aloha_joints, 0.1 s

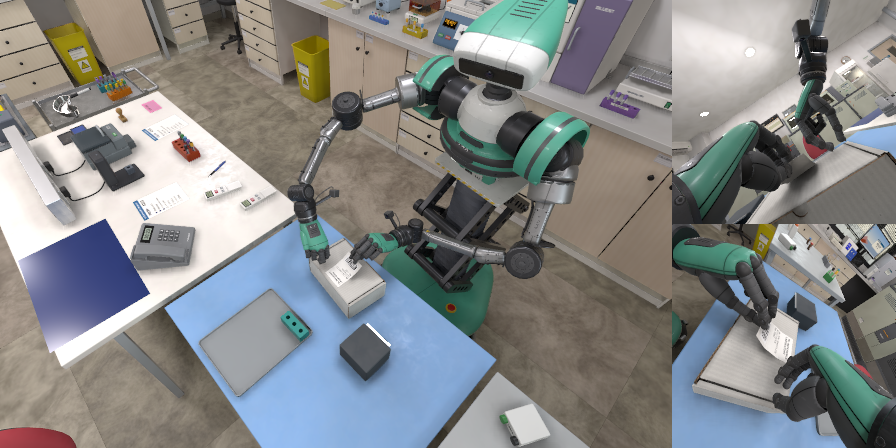R joints 87 29 -99 61 117 -53 -59, 594 -96 99, -1 -7 -100, 19 98 -7, 12, tips 15 34 124, 24 60 126, 6 60 125, -10 40 66, -22 39 60. L joints 32 25 -74 98 -68 -65 101, 520 -8 117, 85 -7 -53, -52 4 -85, 0, tips 14 -42 123, 23 -53 125, 3 -51 124, -10 -43 56, -22 -42 51. Torso joints 242. Base. Camera 949 535 1070, -36 -55 -75, -82 57 -2
[0.564, 0.437, -1.295, 1.717, -1.193, -1.140, 1.765, 0.00, 0.014, -0.042, 0.123, 0.023, -0.053, 0.125, 0.003, -0.051, 0.124, -0.010, -0.043, 0.056, -0.022, -0.042, 0.051, 1.516, 0.504, -1.719, 1.071, 2.047, -0.923, -1.027, 0.12, 0.015, 0.034, 0.124, 0.024, 0.060, 0.126, 0.006, 0.060, 0.125, -0.010, 0.040, 0.066, -0.022, 0.039, 0.060, 0.242, 0.000, 0.000, 0.000]

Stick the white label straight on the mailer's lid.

[0.572, 0.435, -1.287, 1.720, -1.179, -1.131, 1.753, 0.00, 0.013, -0.057, 0.117, 0.021, -0.042, 0.120, 0.005, -0.041, 0.119, -0.010, -0.042, 0.056, -0.021, -0.041, 0.051, 1.497, 0.492, -1.717, 1.057, 2.041, -0.909, -1.031, 0.12, 0.015, 0.034, 0.124, 0.023, 0.060, 0.126, 0.006, 0.060, 0.125, -0.010, 0.040, 0.066, -0.021, 0.039, 0.059, 0.242, 0.000, 0.000, -0.001]
